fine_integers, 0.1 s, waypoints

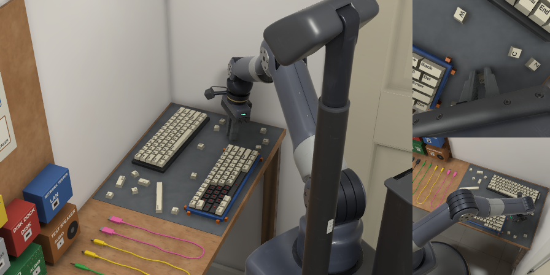R 639 -124 20, 3 14 -99, 98 -20 0, 14. Base. Camera -745 835 1252, 68 -43 -59, -54 -84 -2
63852,-12435,2000,-23648,-19259,-1728,1395,0,0,0

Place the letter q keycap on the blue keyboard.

63852,-12435,2400,-23577,-19389,-1615,1078,-10,-30,0
